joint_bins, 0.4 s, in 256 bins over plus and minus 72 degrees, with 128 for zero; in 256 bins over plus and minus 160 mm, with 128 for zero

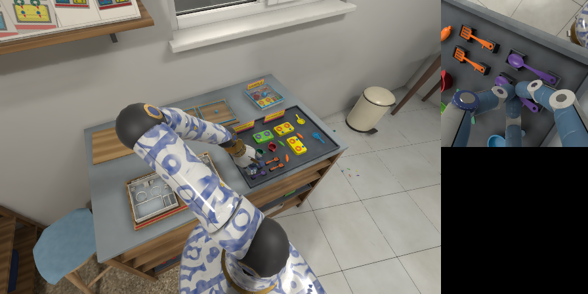R joints -31 60 -55 127 47 21 -134, 364 -220 35, -15 -49 -86, 11 86 -50, 3, tips 0 -8 145, 10 4 146, -10 4 146. Torso joints 514. Base. Camera 7 118 781, 55 -27 -79, -44 -90 0

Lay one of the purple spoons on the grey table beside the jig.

128 128 128 128 128 128 128 0 128 128 128 128 128 128 128 128 128 128 128 128 128
